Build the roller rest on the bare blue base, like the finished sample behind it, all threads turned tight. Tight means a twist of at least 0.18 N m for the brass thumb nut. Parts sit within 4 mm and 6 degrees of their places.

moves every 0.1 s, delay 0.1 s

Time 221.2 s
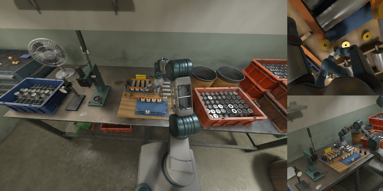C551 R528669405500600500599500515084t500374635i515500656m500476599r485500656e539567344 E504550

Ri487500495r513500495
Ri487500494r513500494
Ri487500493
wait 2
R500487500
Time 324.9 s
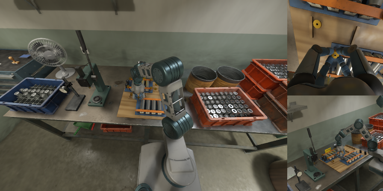C551 R487661378500600500579500438018t500482657i518500657m500519657r481500657e521557326 E504550

hold
hold
R500498500
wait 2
Rt500507497i489500495m500489495r511500495
R500498500500498500500t500499500i500500499m500499500r501500500
R500498500500497500500t500498500i502500500m500502500r498500500
R500499500501493500500t500496500i504500500m500504500r496500500
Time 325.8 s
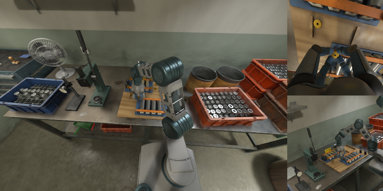C551 R487661378500600500580500440022t500480657i520500657m500521658r480500658e521557326 E504550

R500499500501474500500t500496500i504500500m500504499r496500499
R501500499500453500500t500497500
R501500500499443500500
R501500500500441500500t500499500r498500500
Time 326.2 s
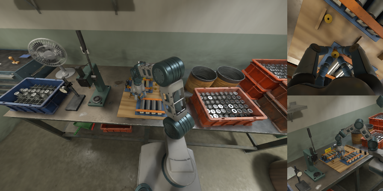C551 R487660378500600500600500493029t500476657i524500657m500524657r476500657e522558327 E504550

R500500500500441500500t500499500i501500500m500501500
R500500499500440500500
R500500500500440500500t500499500i501500500
R501500500500441500500
